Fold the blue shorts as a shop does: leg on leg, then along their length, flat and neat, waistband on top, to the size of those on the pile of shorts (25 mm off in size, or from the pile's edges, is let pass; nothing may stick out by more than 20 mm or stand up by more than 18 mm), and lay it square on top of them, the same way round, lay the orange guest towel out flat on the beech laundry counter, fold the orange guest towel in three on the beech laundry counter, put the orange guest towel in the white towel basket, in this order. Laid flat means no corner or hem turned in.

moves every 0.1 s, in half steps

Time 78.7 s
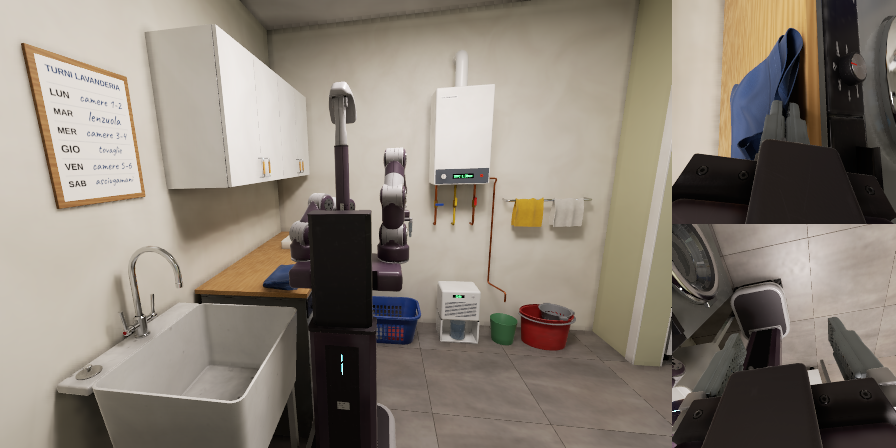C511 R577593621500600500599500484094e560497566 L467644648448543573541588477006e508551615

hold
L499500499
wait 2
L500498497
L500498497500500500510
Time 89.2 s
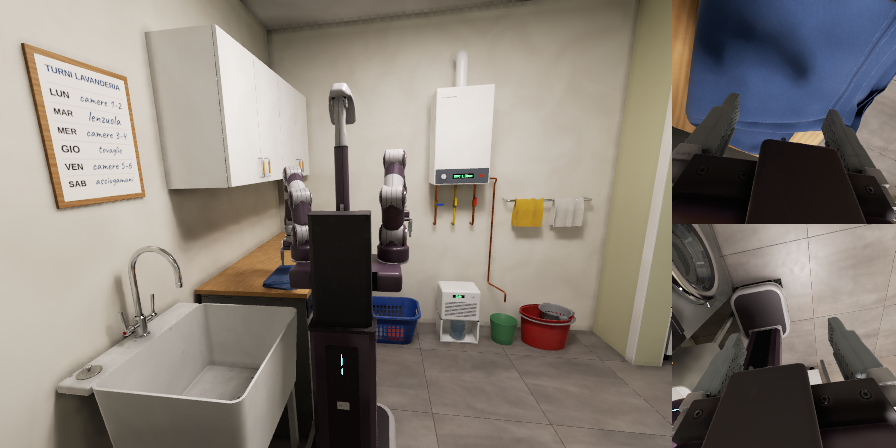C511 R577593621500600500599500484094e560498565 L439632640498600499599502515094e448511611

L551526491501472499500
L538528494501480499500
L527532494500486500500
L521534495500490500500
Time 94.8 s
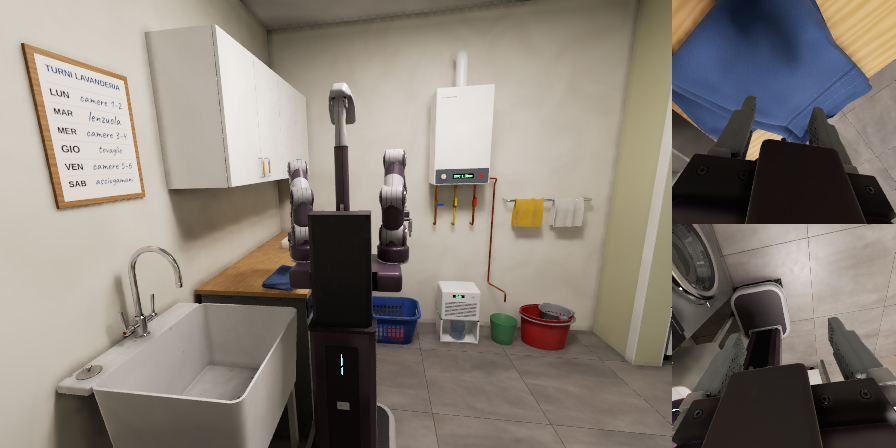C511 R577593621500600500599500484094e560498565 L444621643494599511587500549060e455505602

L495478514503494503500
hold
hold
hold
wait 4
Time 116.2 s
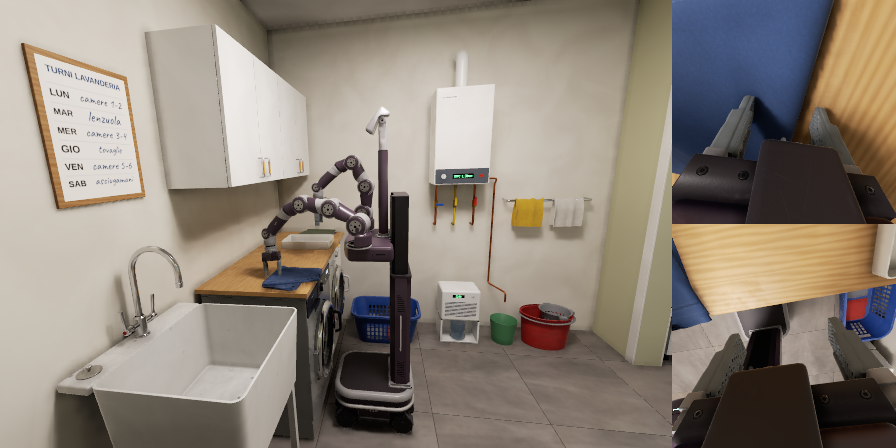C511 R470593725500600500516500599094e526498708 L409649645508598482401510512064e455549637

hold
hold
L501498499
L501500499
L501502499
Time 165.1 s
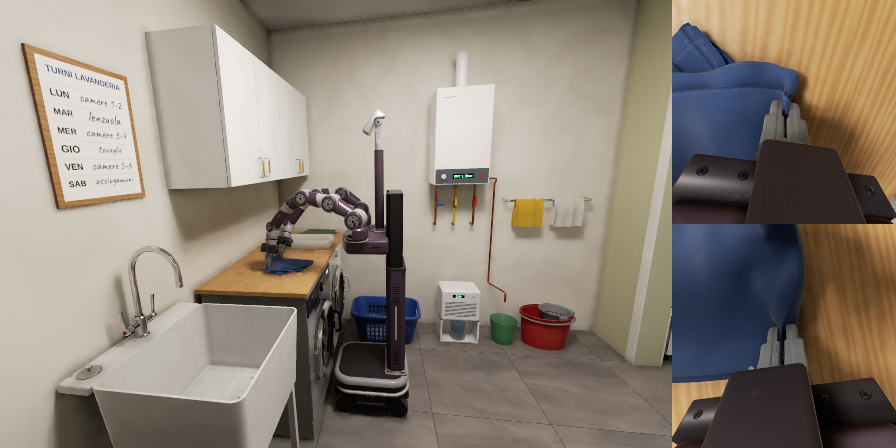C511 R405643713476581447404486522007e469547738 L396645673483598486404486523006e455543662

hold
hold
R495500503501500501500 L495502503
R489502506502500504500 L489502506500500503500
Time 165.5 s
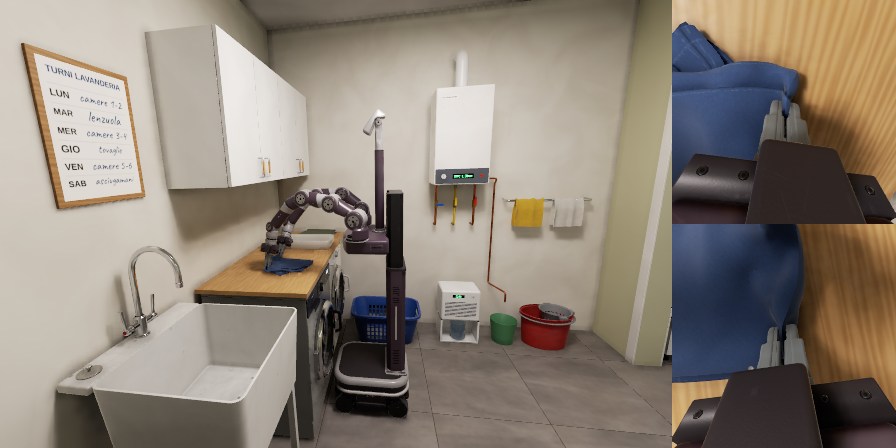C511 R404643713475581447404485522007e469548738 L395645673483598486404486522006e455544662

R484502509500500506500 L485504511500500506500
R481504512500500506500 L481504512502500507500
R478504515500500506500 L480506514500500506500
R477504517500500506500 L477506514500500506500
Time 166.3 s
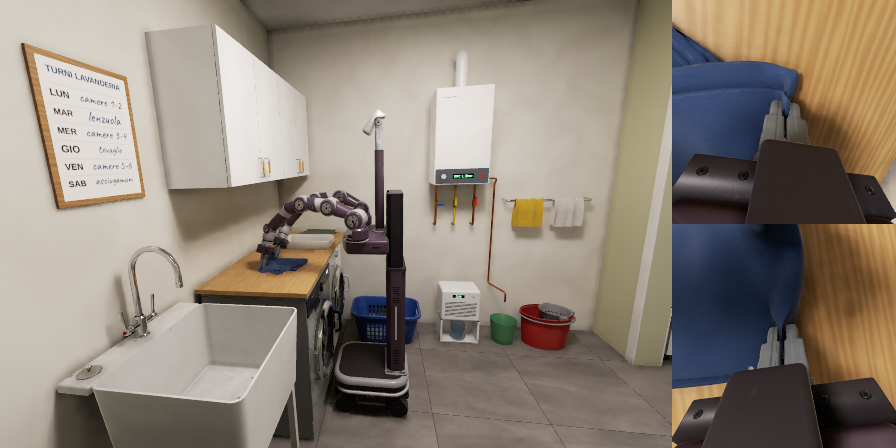C511 R395646719470580448405478522007e466555741 L385647679476596488405479522006e453552665

R484504509500502506500 L485504511500500506500
R486504509500502506500 L488506508500500506500
R493502505502500504500 L493504505
hold
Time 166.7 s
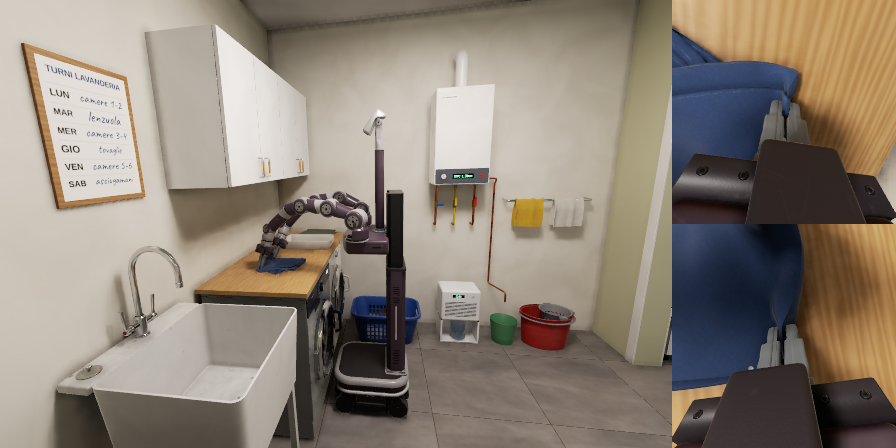C511 R392646721467579448406475522007e465558742 L383648680473596488405476522006e452554665

hold
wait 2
L501498499
hold
hold
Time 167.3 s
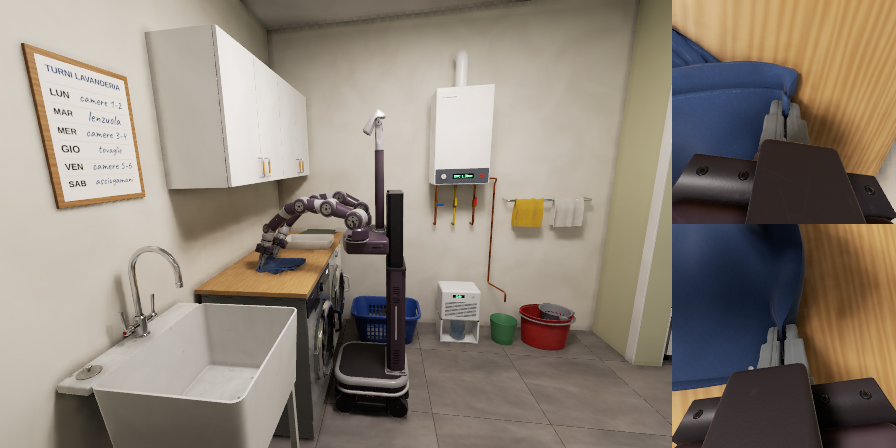C511 R392646721467579449406475522007e465558742 L383647680473596488405476522006e452554665

hold
hold
L501498499
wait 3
L501498499
hold
hold
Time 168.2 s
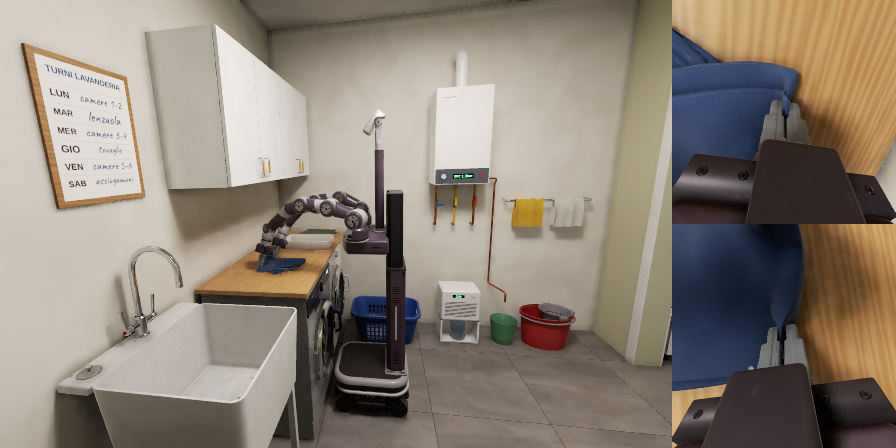C511 R392646721467579449406475522007e465557742 L383647680473596488405476522006e452554665

hold
R501500499500500500510 L501504501501500501505
R501498499500500500515 L501506501501500501515
hold
R503494500501500499514 L504502498500498500515
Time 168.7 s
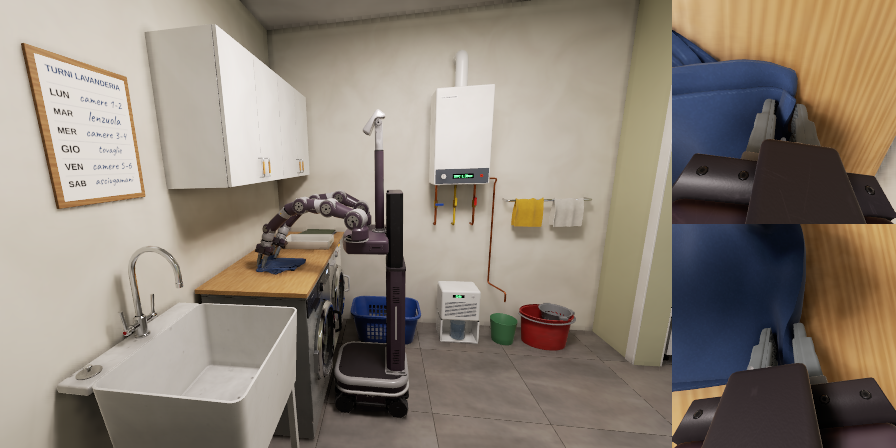C511 R392646721468579449406476522022e465557742 L382648681473596489405476522021e452554665

R503492500500500497500 L504498498
R501492499498500496514 L507498498500500497514
R501490499498500496500 L505494497500500494500
R503486500498500496500 L505490497500500494500
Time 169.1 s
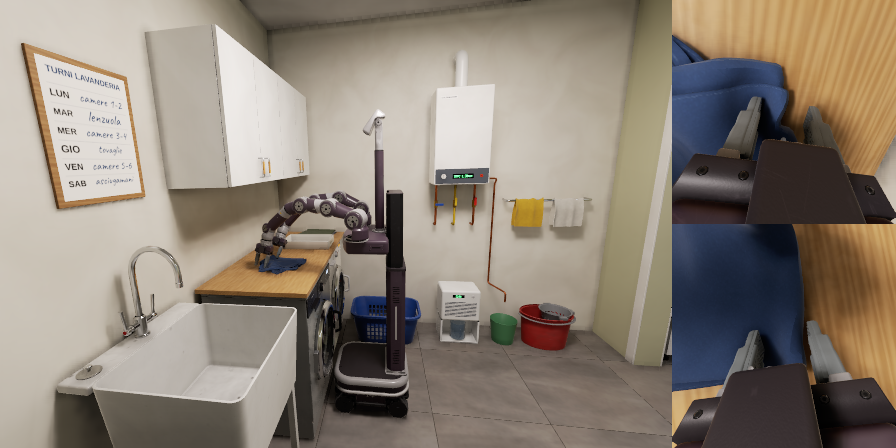C511 R392645721470580448405478522050e465557742 L383647681474596488405477521049e452554665

R506476500498500496500 L507480498500502494500
R510466498500500497504 L510466498501502496504
R517454496500500497500 L517454496
R524450494500500497500 L522450496503500497500
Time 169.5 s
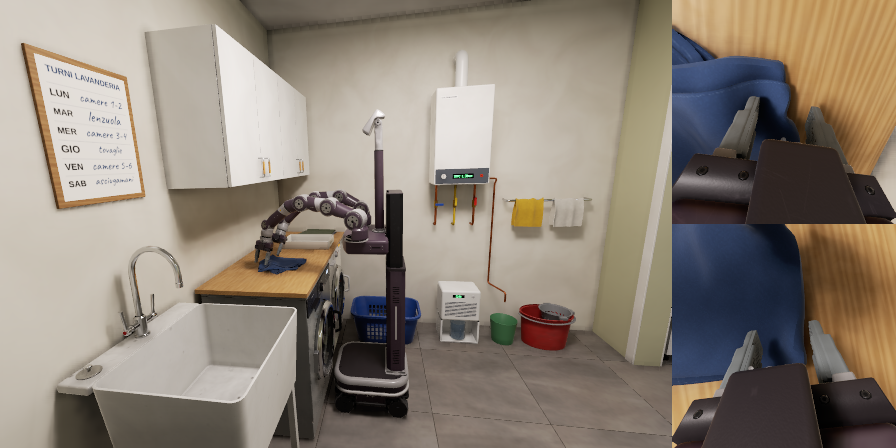C511 R393639720472580448404481522054e466552742 L384641680477597489405480522053e453549664

R527454494500500497500 L528454496503502494500
R532464494500500497500 L531462495503502494500
R542476492500500494500 L541476493504502496500
R555486490501500496500 L552486493504500496503
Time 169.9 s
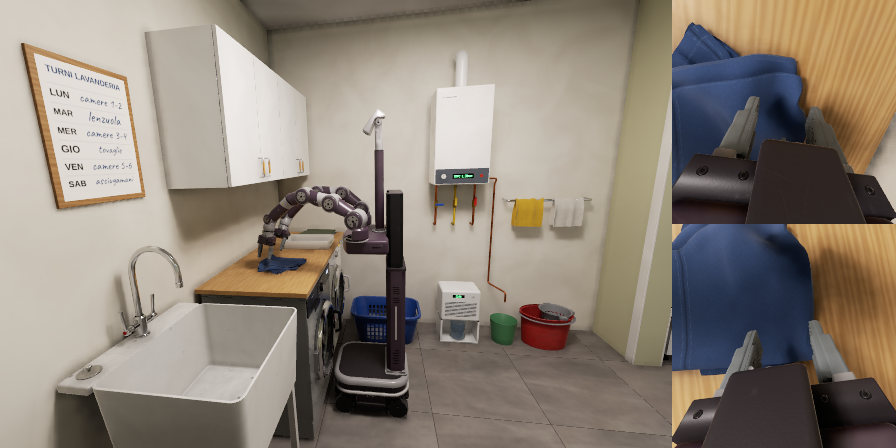C511 R400631719473581448404483523054e470542741 L391633679480598492404482523053e457539663

R571490486503500494500 L568490493504500496500
R583492485 L578490494504500496500
R588494485503500494500 L583492494503502494500
R583498485 L580496494503502494500
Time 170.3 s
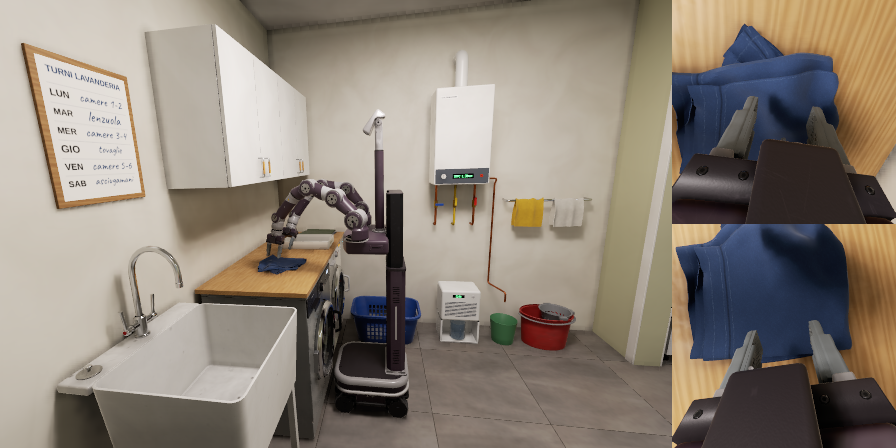C511 R416630717475582449404485524054e478532739 L406632678482598494404484523056e464528661

R577502486501498496500 L573502493503500494500
R571506486501498496500 L566506492
R567512485 L562512494501500496500
R567516485501500496500 L562516494
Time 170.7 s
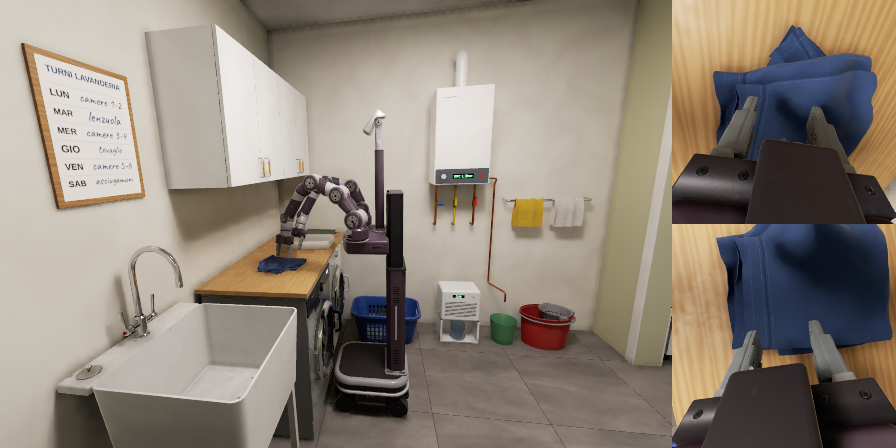C511 R430631714477583450404487523054e485527737 L420633677485599496404486523056e469523661

R563520487 L559518494501500496500
R557518487501500496500 L553518494
R550516489 L545516495500500497500
R541514491500498497500 L537514495500500497500
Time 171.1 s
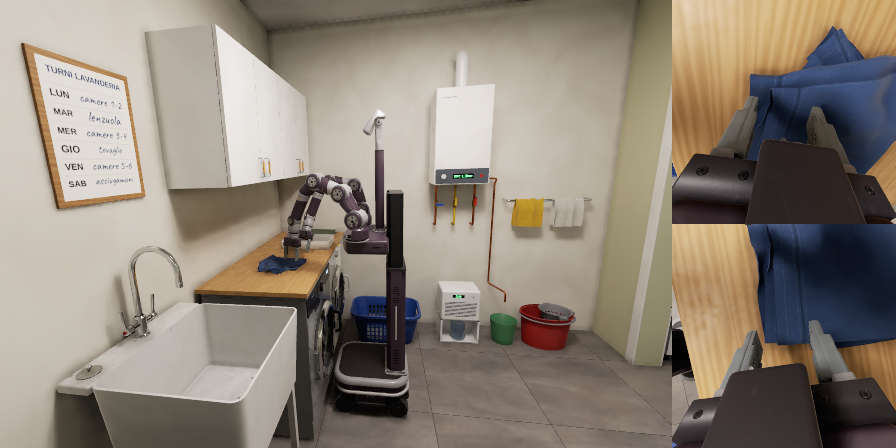C511 R442635711478584451403489523054e489526736 L431637676487599496403488523056e472521661

R524508494 L521508497
L510502498500500497500
R503498500501500499500 L501498499
hold
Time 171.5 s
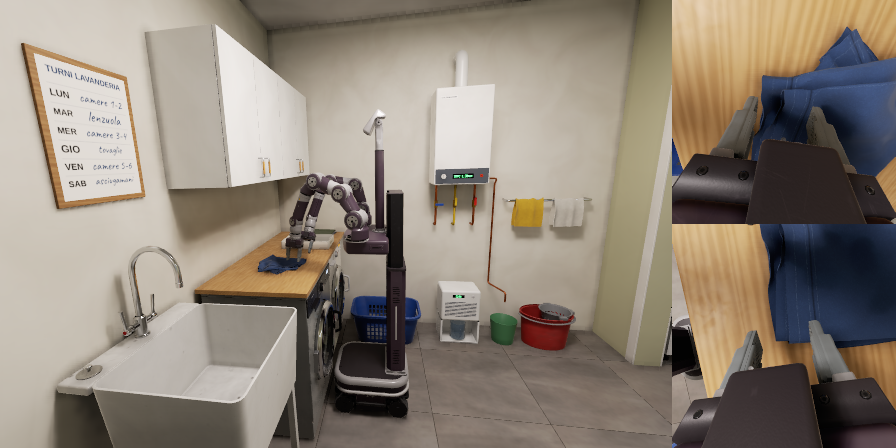C511 R445636711479584450403490523054e490526736 L433638675488599496403489523056e473521662

hold
R501506496 L504506498500500500503
R500514494 L507514498500500500505
R500520492499500499500 L508520497
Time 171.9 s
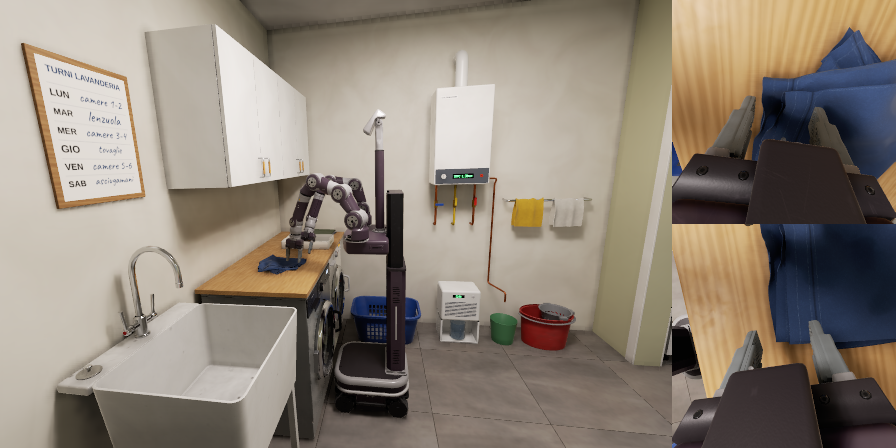C511 R445638710480585451403490523054e489527735 L434639675488599496403490523061e472522662

R500520492 L508520497
R502522491499502499500 L508520497
R501522493 L508522497
R501520493 L504520498
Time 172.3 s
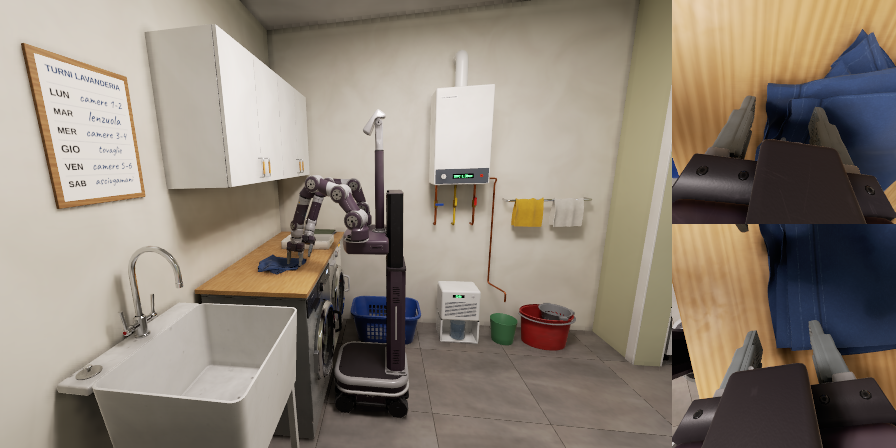C511 R445642709480584450403491523054e487531735 L435644675488599496403490523061e471525663

R501520496 L503520500500500500503
R500518497e487514499 L503518500
R501518499e484514499 L503516500
R501516499 L501514499
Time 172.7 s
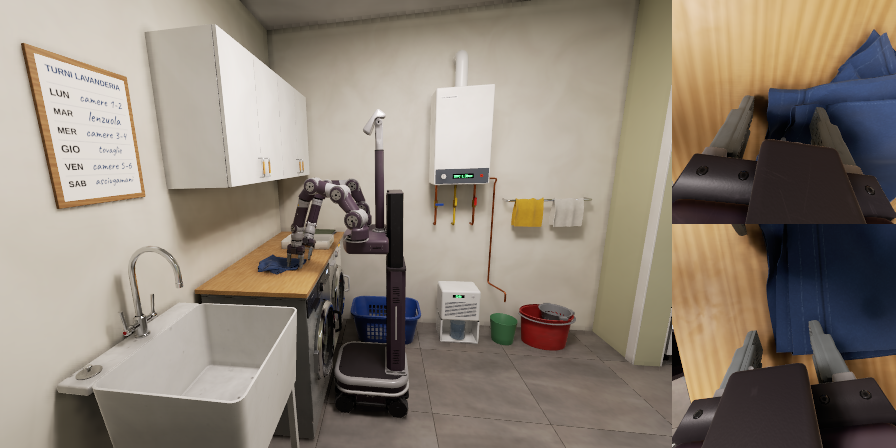C511 R444647708480584450403491523054e484535735 L435648675489599496403490523064e469528664

R503512497 L501510499
L501504499
R501500499
hold
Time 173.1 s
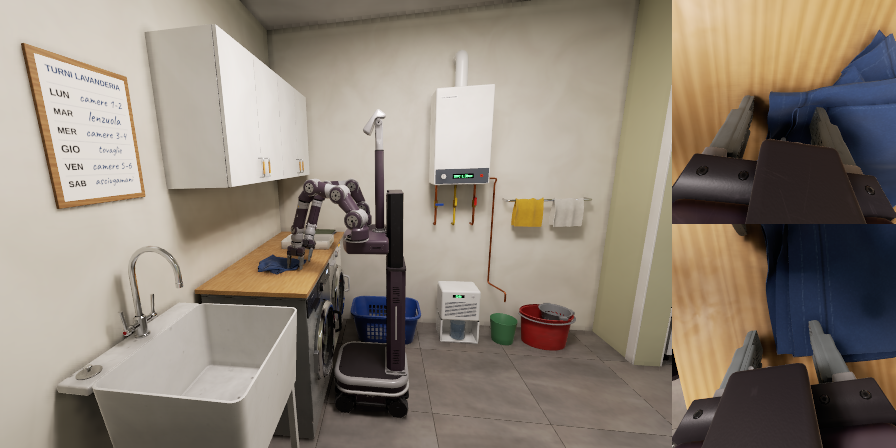C511 R444649708480584450403491524054e484536734 L435650674488599496403490523064e468530664

hold
R503500500 L503500500
L503502500
R503500500
R501500499 L501502499
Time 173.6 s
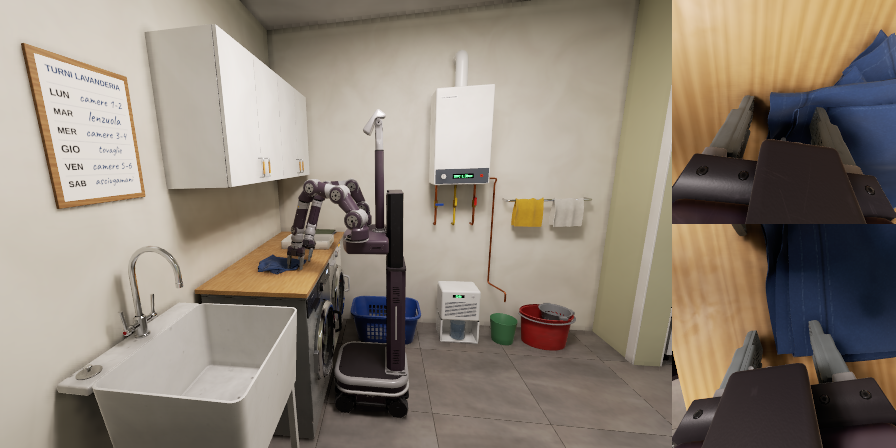C511 R444649708480584450403491524054e484536735 L435650675488599496403490523064e468530664

R501502499 L501502499
L501504499
hold
R503500500
hold
R501502499 L503502500
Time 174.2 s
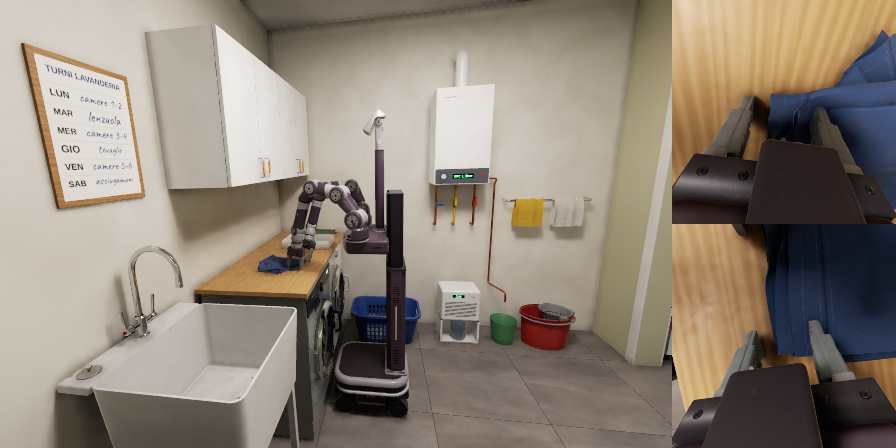C511 R444649708480584450403491524054e484537735 L435651674488599496403490523064e468530664

R500502500500500500496 L500502500500500500493
R497500500 L497502500
R496500502500500500492 L494502500500500500493
R494500500 L493502502
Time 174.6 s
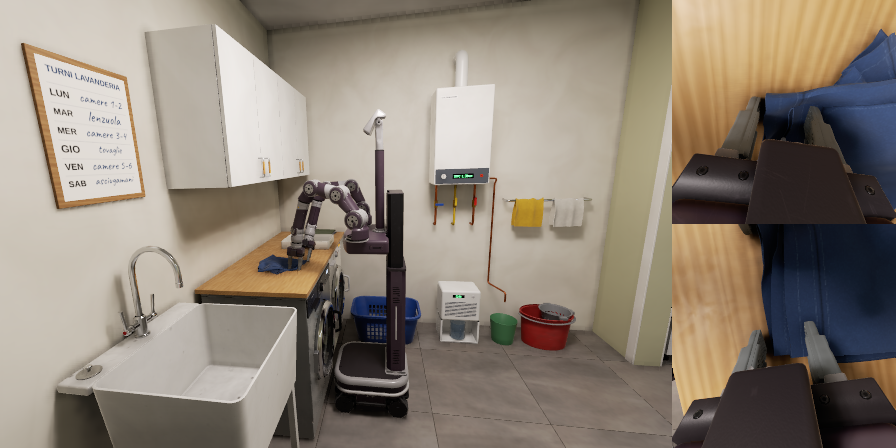C511 R444649708480584450403491524045e483537735 L434651675489599496403490523051e467531664

R494500500500500500495 L493500502500500500493
R494502500 L492500500
R494500500500500500490 L494500500499500501490
R493500502501500499490 L493502502499500501490
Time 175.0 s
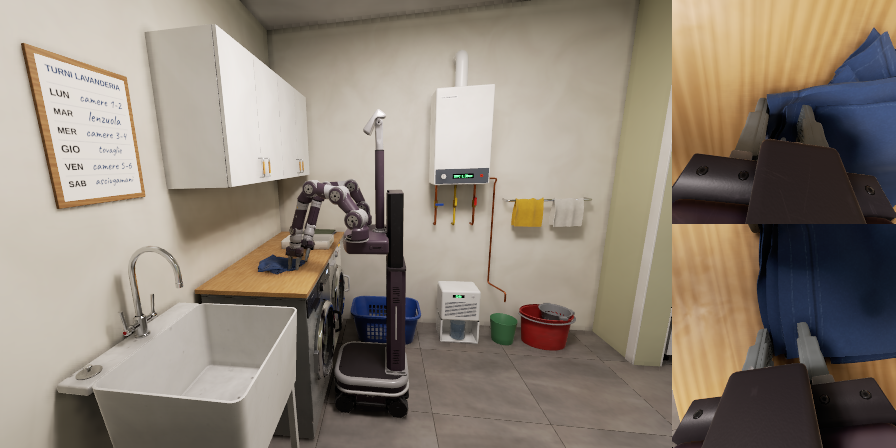C511 R442649708480584450403491524030e483537735 L433651675488599496403489523034e467531664

R494502500501500499497 L494502500500500500496
R494502500 L494502500
R494502500500500500494 L494502500500500500492
R493502502 L493502502
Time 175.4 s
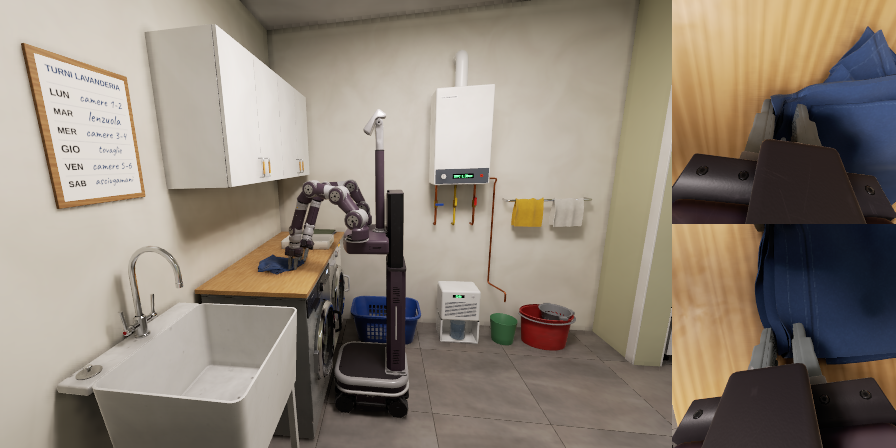C511 R441649709480584450403491524021e482538735 L431651675488599496403489523023e466532664

R493500502500500500494 L493502502500500500494
R494502500 L493502502
R494502500500500500495 L493504502500500500492
R494502500 L493502502
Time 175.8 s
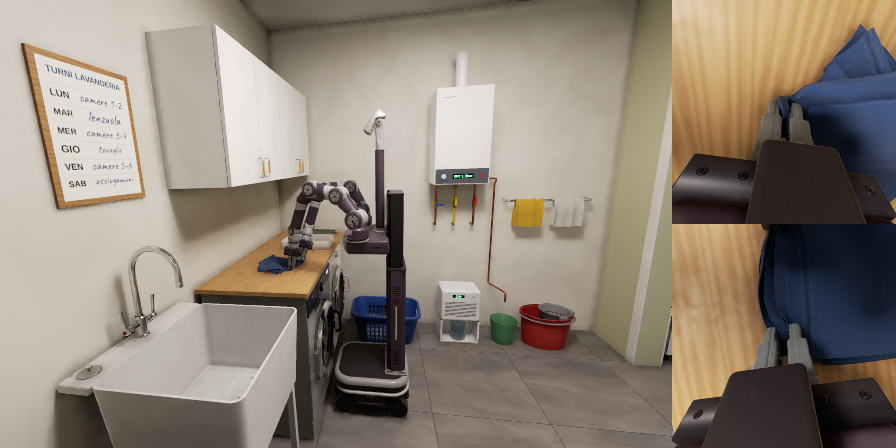C511 R440649709480584450403491524013e481538735 L430651676488599496403489523011e466532664

R493502502500500500493 L493504502499500499496
R493502502500500500493 L492504500
R493502502500500500494 L494504500500500500500
R496502502500500500494 L497504500
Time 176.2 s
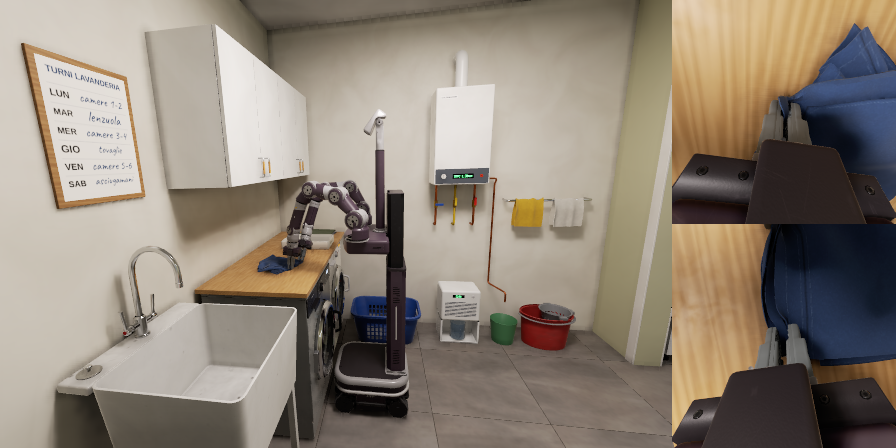C511 R439649709480584450403491523011e481538735 L428651676488599496403489523008e465533664

R497502500500500500494 L499502499
R500500500
hold
R500502500
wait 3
L500502500
hold
L500504500
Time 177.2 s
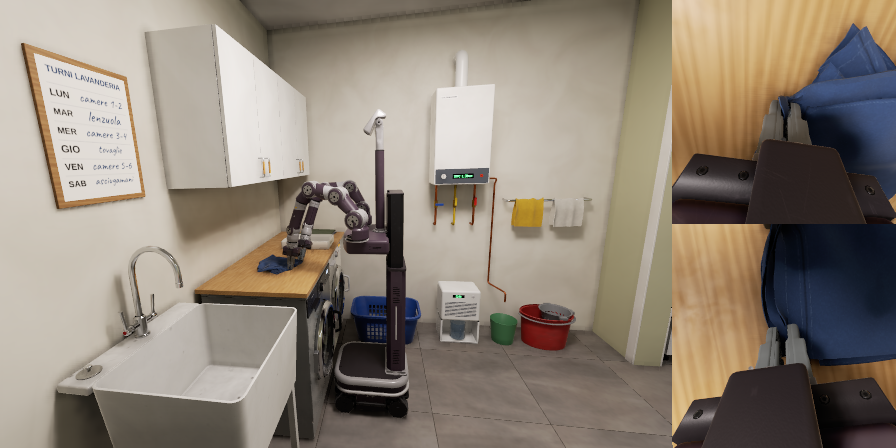C511 R438649709480584450403491523010e481538736 L428650676488599496403489523008e465532664

R500500500
L500502500
R500502500
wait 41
R508496497501500499500 L508498497
R515492495 L515494495499500499500
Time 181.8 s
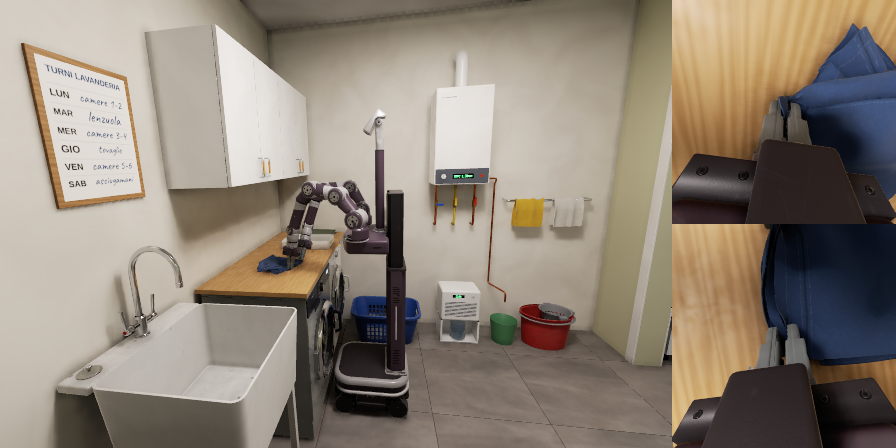C511 R438649709480584450403491523009e481538735 L428650676488599496403489523008e465532664

R522488493 L524488494
R527484494 L527484494500500497500
R529484494 L529486494
R531488493 L531488493
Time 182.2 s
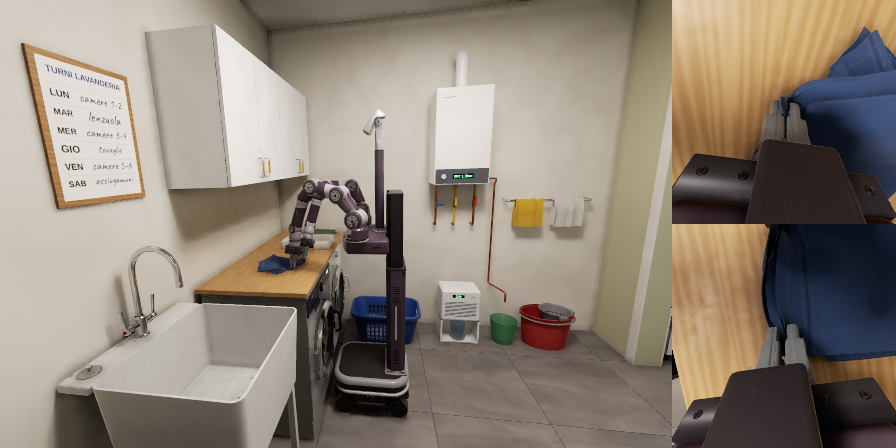C511 R444646708480585450403491523009e484534735 L433648675489599496403491523006e468529663

R531492493501498499500 L534492492498500496500
R534494492500498497500 L534494492
R539496492500498494500 L539496492498500496500
R542496492 L545496492500500494500
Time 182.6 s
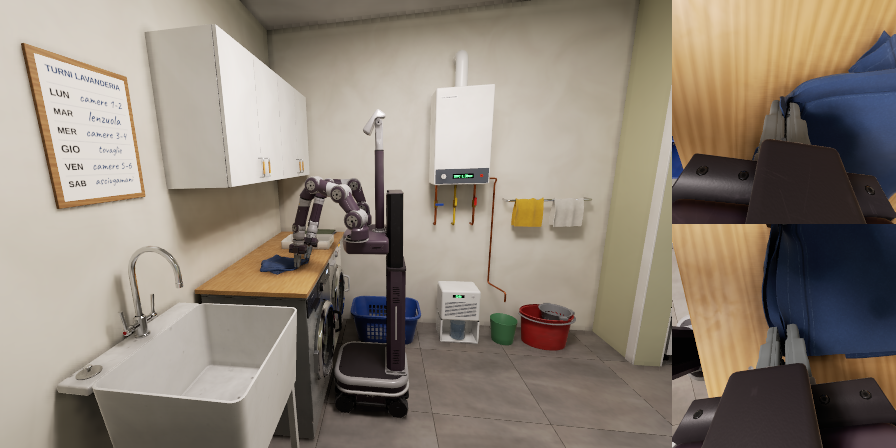C511 R450645707483585450403493523009e488532734 L440647673491599495403493523006e471526663

R548496492498498496500 L548496492500498494500
R551496491498498496500 L549496490498498496500
R552496490500500494500 L552496490497500495500
R552496490500500494500 L555498490500500494500
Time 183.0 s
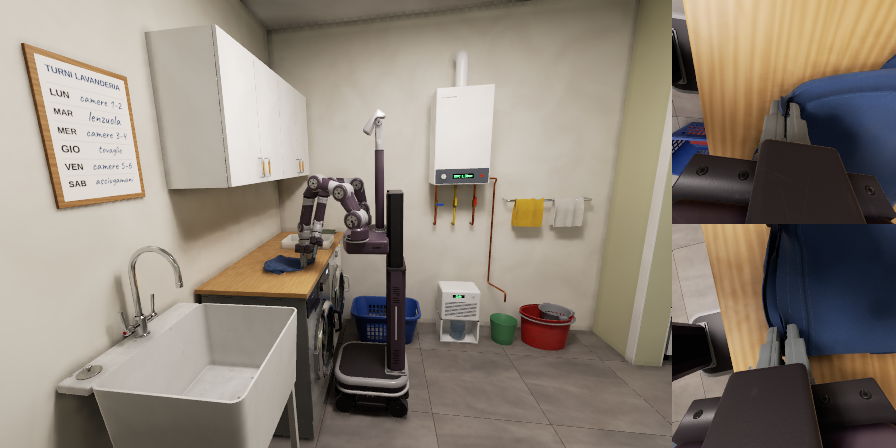C511 R460644705485585450403496522009e492530733 L450646672495600494403496522006e474523663

R552498490498498496500e532498497 L555498490500498494500e508492500
R552498490498498496500e535500497 L555498490500498494500e516488503
R551498491498498496500e531498495 L553498491e509496502
R551498491500498494500e513498498 L552498490498500496500e520494502
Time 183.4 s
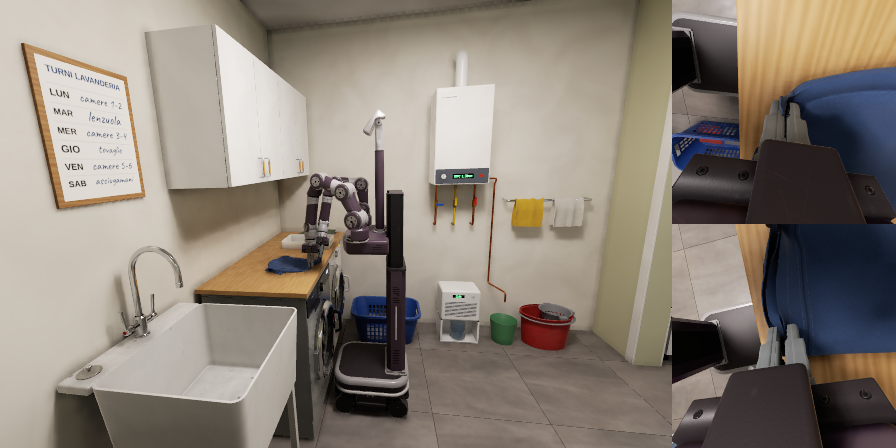C511 R470644703488585449402499521009e499529732 L461645670498600494402499521006e478521664

R548498492500498494500e518494498 L548498492498498496500e511498502
R545498492500498494500e512498495 L548498492500498494500e517496502
R539496492498498496500e518496498 L545498492500498494500e507496501
R536498492498498496500e514498496 L539498492500500494500e510494504
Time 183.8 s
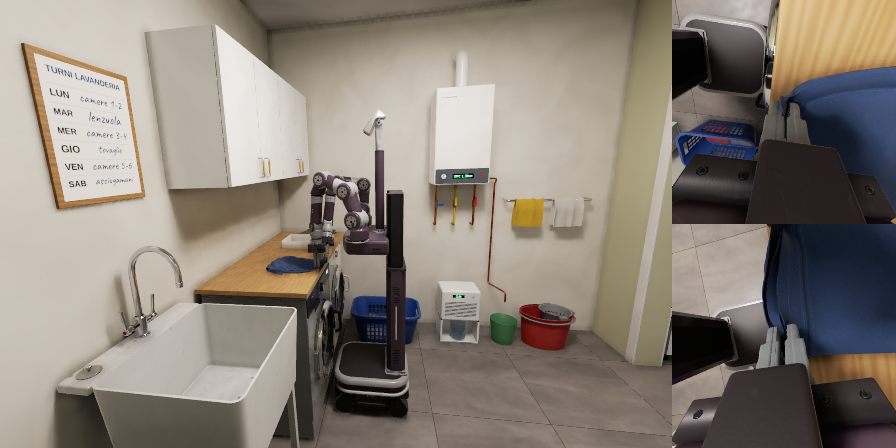C511 R479644702492585448402503520009e503528731 L470645668501600493402502520006e482520664

R532498494498500496500 L532498494498500496500
R527498494498500496500 L527500494498500496500
R514498496 L517500496
L507500498500500497500
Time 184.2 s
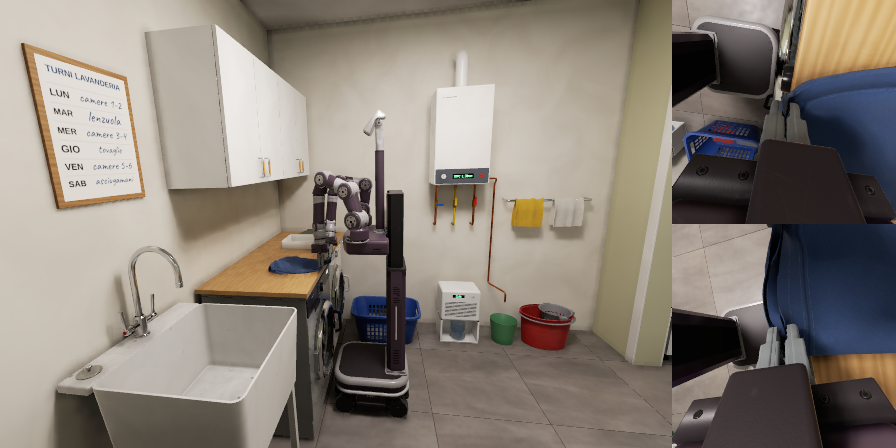C511 R484643701494585447402505520009e505527731 L475645667503600492402505520006e483519665

hold
hold
R503498500
hold
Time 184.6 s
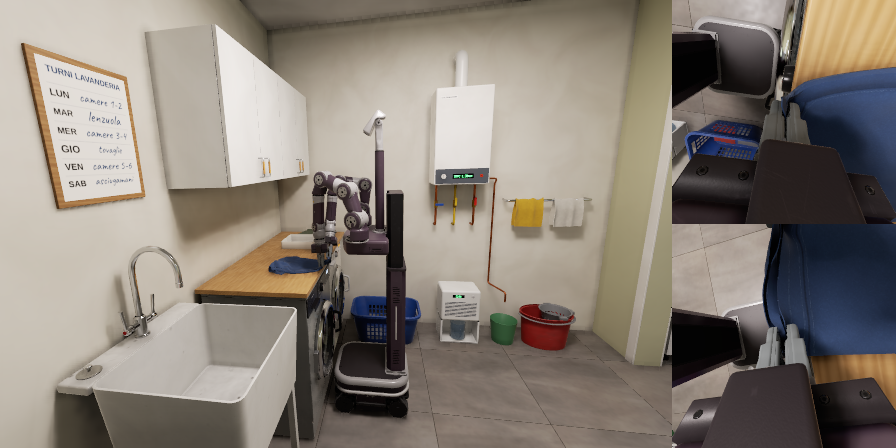C511 R484643701494585447402506520009e505527731 L475645667504600492402506520006e482519665

R497490500500500503500 L500488500500498503500
R489472501502500507500 L490472502502498507500
R482454502503500511500 L482454502503500511500
R479444503502498513500e527454500 L476442503502500513500
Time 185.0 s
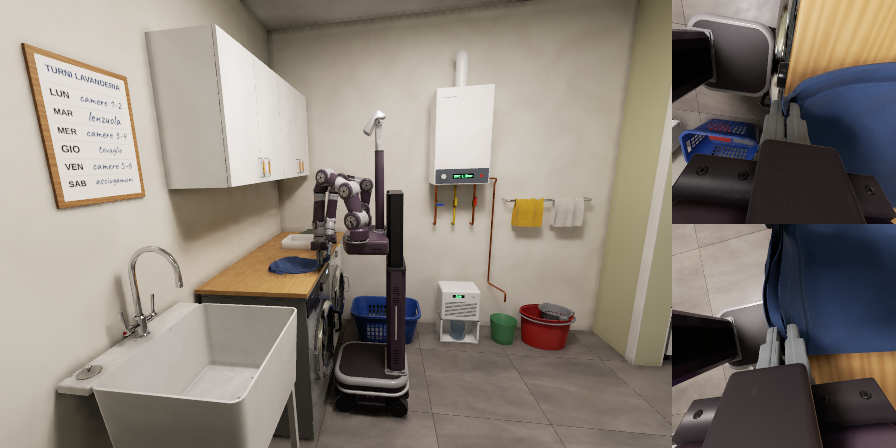C511 R482638701490585448402501520009e508523731 L473640668500600493402501520006e487515662

R473436503502498513500 L473434503502500513500
R469430505502500513500 L469430505502500513500
R468428506502500513500 L468426506502500513500
R466424505502500513500 L468422506502500513500
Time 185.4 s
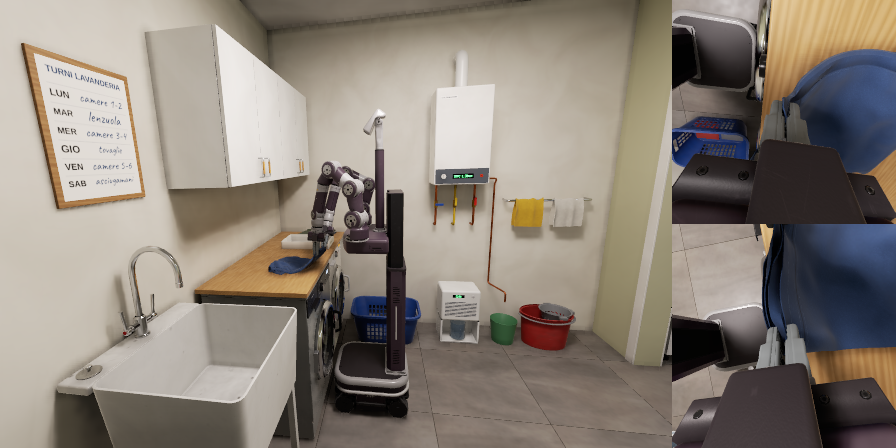C511 R476624702482585450402491520009e516513731 L466626669490599495402492520006e496505656

R466424505502500513500 L468424503502498513500
R468426503502500513500 L466426505502498513500
R468430503502500513500 L469430505502500513500
R466434505502498513500 L469432505502500513500
